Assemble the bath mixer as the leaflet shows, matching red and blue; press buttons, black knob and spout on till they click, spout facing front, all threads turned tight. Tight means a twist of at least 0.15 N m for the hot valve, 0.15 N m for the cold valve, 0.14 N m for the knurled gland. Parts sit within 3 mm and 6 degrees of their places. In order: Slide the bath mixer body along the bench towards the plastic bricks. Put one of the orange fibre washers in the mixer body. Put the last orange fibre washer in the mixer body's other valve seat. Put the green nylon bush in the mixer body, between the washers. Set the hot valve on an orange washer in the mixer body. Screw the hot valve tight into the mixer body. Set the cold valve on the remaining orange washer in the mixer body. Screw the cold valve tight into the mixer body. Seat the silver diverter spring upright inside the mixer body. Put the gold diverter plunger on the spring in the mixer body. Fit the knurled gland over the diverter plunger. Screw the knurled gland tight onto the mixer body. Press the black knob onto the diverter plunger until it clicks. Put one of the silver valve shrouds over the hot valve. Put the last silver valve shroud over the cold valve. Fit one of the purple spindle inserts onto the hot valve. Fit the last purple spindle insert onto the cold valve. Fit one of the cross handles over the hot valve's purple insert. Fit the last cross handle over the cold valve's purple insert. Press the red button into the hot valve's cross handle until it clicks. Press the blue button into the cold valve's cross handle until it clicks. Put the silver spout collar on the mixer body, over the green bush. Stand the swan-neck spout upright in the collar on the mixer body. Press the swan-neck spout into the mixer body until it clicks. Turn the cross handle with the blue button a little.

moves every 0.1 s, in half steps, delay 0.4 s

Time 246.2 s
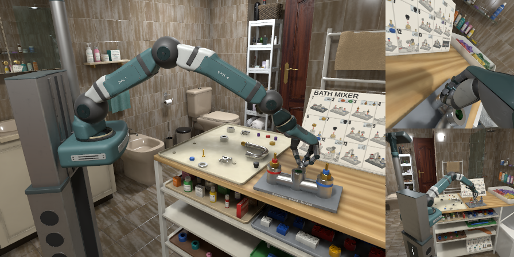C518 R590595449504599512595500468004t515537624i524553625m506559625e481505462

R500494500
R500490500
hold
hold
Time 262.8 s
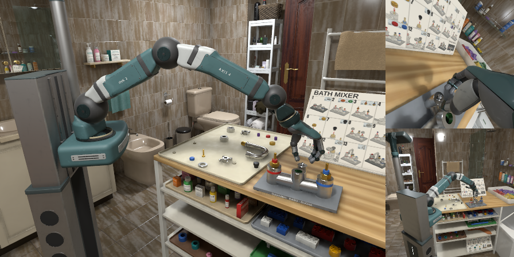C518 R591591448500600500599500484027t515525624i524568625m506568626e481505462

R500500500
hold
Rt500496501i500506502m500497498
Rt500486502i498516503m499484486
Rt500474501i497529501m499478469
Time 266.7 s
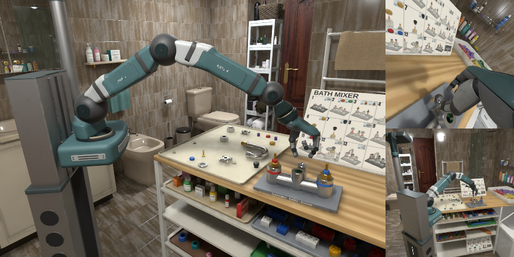C518 R590589449502600505597499477017t515524624i515569625m506544574e480502462

R498502500508512497500
R500502498508512497500
R500502498508512497500
R498502498509512495500
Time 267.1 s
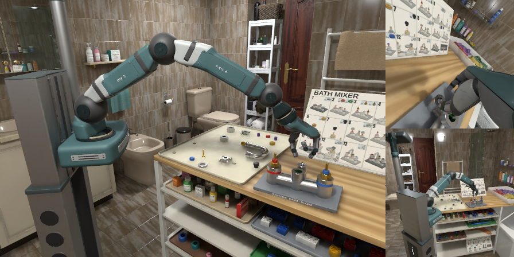C518 R590589449506599511595498468017t515524624i515569625m506544574e479502462

R498502498509512495500
R498504498509512495500
R498504500508512497500
R498504500508512497500
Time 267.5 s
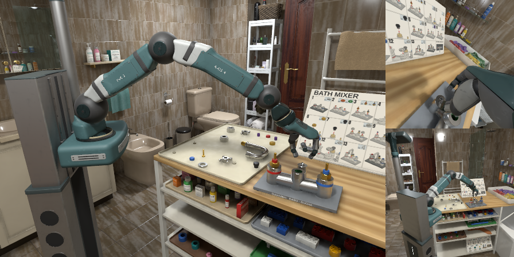C518 R590589449510598516592498460017t515524624i515569625m506544574e479501462

R498502498509512495500
R498504498509512495500
R498506498509512495500
R500504498509510495500
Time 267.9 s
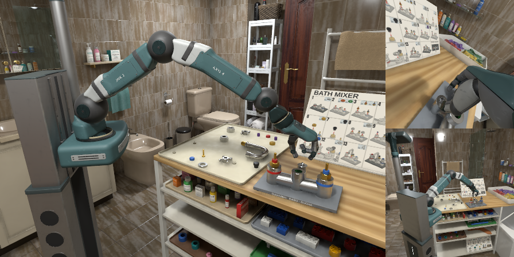C518 R590590449514597522588498452017t515524624i515569625m506544574e478500462

R498504500508510497500
R498504500508510497500
R498506498508510497500
R498506498507508495500
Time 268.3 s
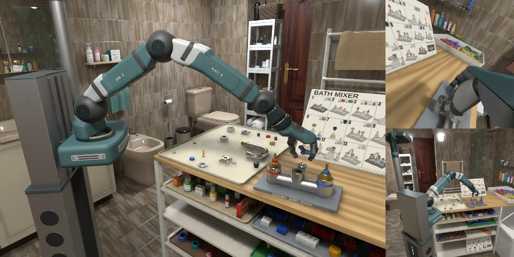C518 R590591448520594526583498445017t515524624i515569625m506544574e478500461

R498504498507508495500
R498504500508508497500
R500504500508508497500
hold
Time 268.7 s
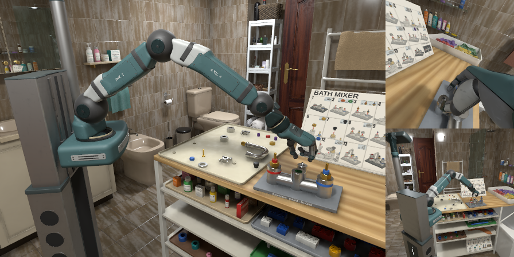C518 R590592449525592530579499439017t515524624i515569625m506544574e477500461

hold
R498500500500500500500
hold
hold
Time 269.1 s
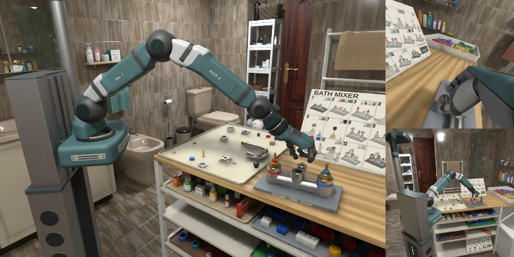C518 R590592449529590533575500434017t515524624i515569625m506544574e477500461

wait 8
R502506498500500498500
R502512498498500496500
R502516500499500494500
R502514500499500494500
R502508500
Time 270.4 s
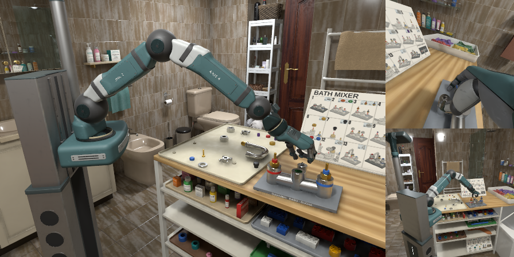C518 R590593449530589534575500434017t515524624i515569625m506544574e477499461

hold
hold
hold
hold
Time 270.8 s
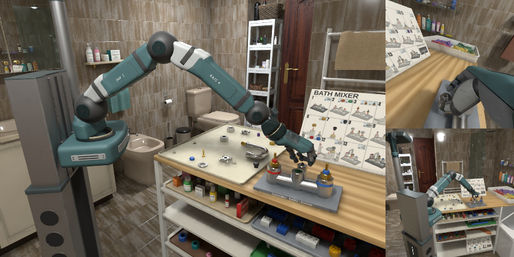C518 R590596448533588533575497434017t515524624i515569625m506544574e478501461

Rt500504500i500495500
hold
Rt500504500i500495500
Rt500504500i500495500
Ri500495500
Rt499503500i500495500
Rt499503500i500495500
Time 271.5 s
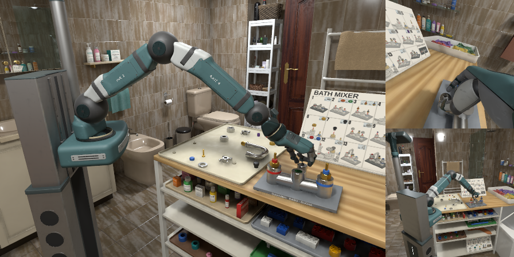C518 R590596448533588533575496434013t515527624i516566625m506544574e478501461

Rt500504500i501495500
Rt500501500i500498499
Rt500504499i501494498m500500498
Rt500507498i501491497m500500497
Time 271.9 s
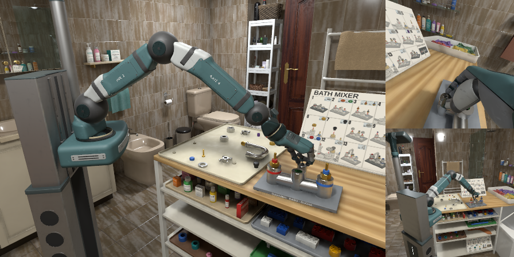C518 R590596448533588533575496434007t515530624i516560626m506544575e478501461

hold
Rm500500497
Rt500505499i501494498m500500497
Rt500503499i501496498m500500497
Rm500500497
hold
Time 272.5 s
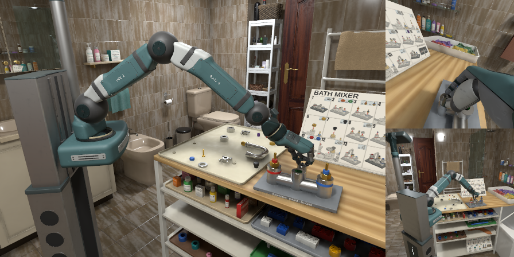C518 R590596448533588533575496434006t515531625i516559626m506544572e478501461

hold
hold
hold
hold
R500500502500500502500
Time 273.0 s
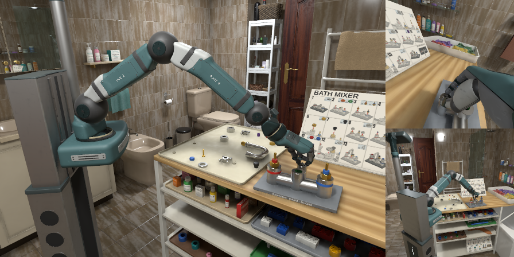C518 R590596448533588533575496434006t516531624i516560625m506544568e478501461

R500500502502500504500
R500500502502500504500
R500500502502500504500
R498500502502500504500t500504499i501494499
R498500502502500504500t500505499i501493499m500500499
Rt500506499i501492498m500500498
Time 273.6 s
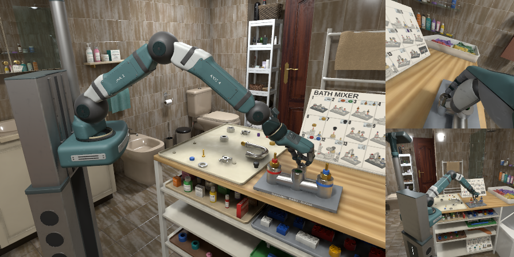C518 R590596448532589533575498434006t515531624i516560625m506544568e478501461

R500502502500500502500t500506498i501491497m500500497
Ri501490497m500500497
hold
Rm500500498
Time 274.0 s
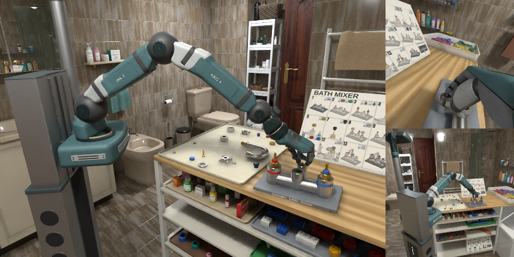C518 R590595448530589534575500433005t516532624i516560626m506544567e479501461

Rt500502500i501492498m500500499
Rm500500501
R498502502
Ri501492497
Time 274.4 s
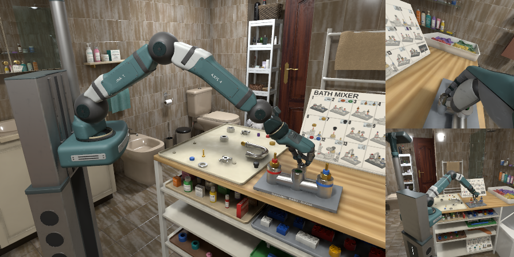C518 R590595448529589534575501434001t516535623i516559626m507544564e479501461

Rm500500501
R498502502500500500500
R498502502500500496500
R498500502501502492500t500503499
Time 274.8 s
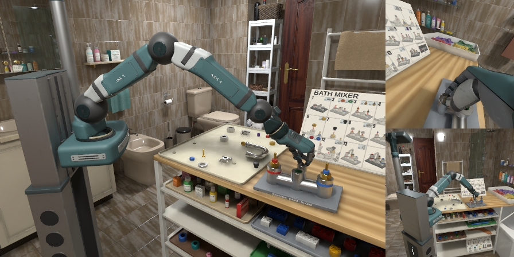C518 R590595448529589534575501434001t516535623i516559626m507544564e479501461

R496500500501504488500
R496500498503504488500i500495499
R496500498503504488500i501495499m500500499
R496500498501504488500t500503499
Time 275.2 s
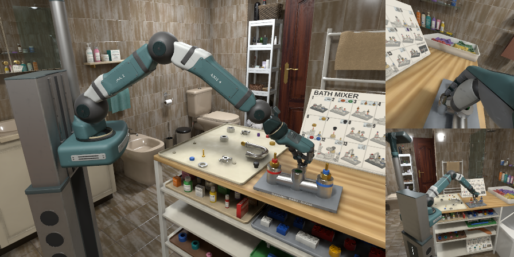C518 R590595449531589534575499433000t516536623i517555624m507544565e478501461

R496500498501504486500i501495498m500501498
R496500500503504486500t500504499
R496502500503504488500
R498502500503504488500
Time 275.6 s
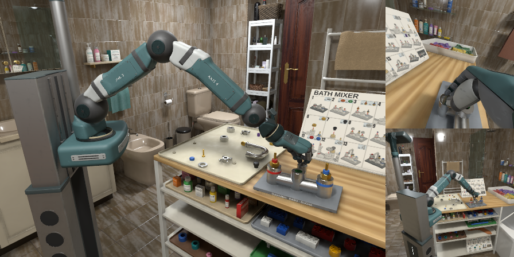C518 R590595448540585534572494431000t516536623i517554625m507544565e478500461

R498502500503504488500
R496502500503504488500
R496502500501502488500
R498502500501502490500t500501500i500497499
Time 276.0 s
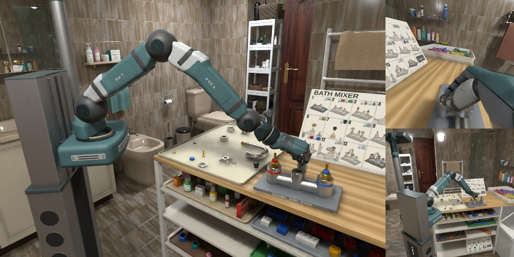C518 R590595448548581534570488429000t516536623i517554624m507545563e477500461

R498502500503502490500t500499500i500499500m500499502
R498502500503502490500m500499503
R498502500503502490500m500499504
R498502500503502492500
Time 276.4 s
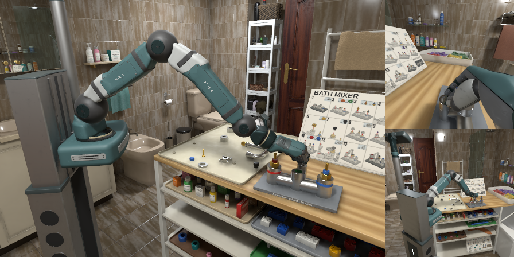C518 R589595448556576534567484428000t516536623i517554624m507545563e478500461

hold
hold
R500502500500500498500m500500501
hold
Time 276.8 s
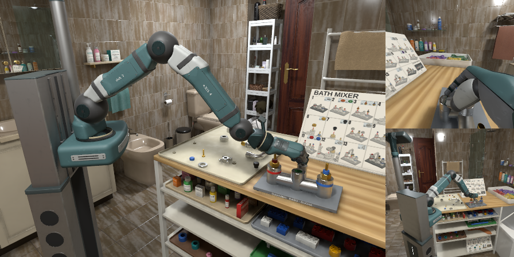C518 R589595448561571535564481426000t516536623i517554625m507544567e478501460

hold
hold
hold
Rt499499501i500501500
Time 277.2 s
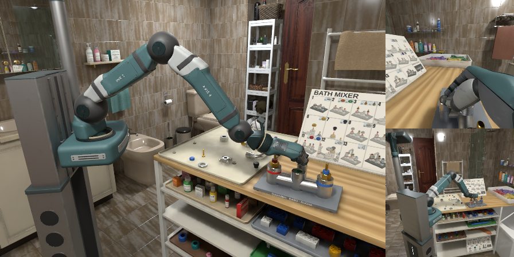C518 R589595448563570535564480426000t516536623i517554625m507544568e478501460

Rt499495501i499506501m500500502
Rt499490502i499513501m500499505
Rt499488501i499514500
Rt498488501i499510500m500499503
Rt497489501m500500502
